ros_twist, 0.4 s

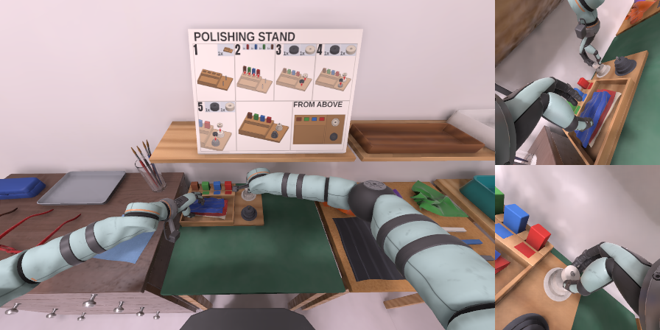R 591 -7 68, 5 12 -99, 100 0 5, 25, tips 14 19 104, 18 57 105, 4 56 105. L 458 181 118, 22 -13 -97, -84 48 -26, 36, tips 13 -15 105, 18 -63 105, 3 -64 105. Base. Head 0 37. Camera 141 1 641, 72 0 -70, 0 -100 0

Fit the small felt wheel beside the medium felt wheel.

right_twist: {linear: {x: 0.001, y: 0.001, z: -0.025}, angular: {x: 0.00, y: 0.00, z: 0.00}}
right_gripper: {position: 0.010}
right_thumb: {thumb_x: 0.000, thumb_y: 0.000, thumb_z: 0.000}
right_index: {index_x: 0.000, index_y: 0.000, index_z: 0.000}
right_middle: {middle_x: 0.000, middle_y: 0.000, middle_z: 0.000}
left_twist: {linear: {x: 0.000, y: 0.000, z: 0.000}, angular: {x: 0.00, y: 0.00, z: 0.00}}
left_gripper: {position: 0.036}
left_thumb: {thumb_x: 0.000, thumb_y: 0.000, thumb_z: 0.000}
left_index: {index_x: 0.000, index_y: 0.000, index_z: 0.000}
left_middle: {middle_x: 0.000, middle_y: 0.000, middle_z: 0.000}
cmd_vel: {linear: {x: 0.000, y: 0.000}, angular: {z: 0.000}}
head: {pan: 0.00, tilt: 0.00}
